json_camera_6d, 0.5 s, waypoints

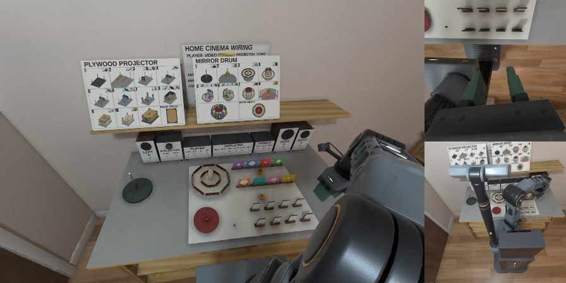R 348 154 488, -7 73 68, 96 -14 26, 40. Base. Head -6 39. Camera 740, 0 -78 -63
{"arm": {"position": [0.348, 0.154, 0.488], "rotation": [-0.284, -0.670, 0.686, 0.956, -0.142, 0.257], "gripper": 0.040}, "base": [0.000, 0.000, 0.000], "head": [-0.100, 0.682]}

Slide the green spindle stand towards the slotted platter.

{"arm": {"position": [0.180, 0.118, 0.578], "rotation": [-0.429, -0.698, 0.574, 0.891, -0.224, 0.395], "gripper": 0.040}, "base": [0.000, 0.000, 0.001], "head": [-0.100, 0.682]}
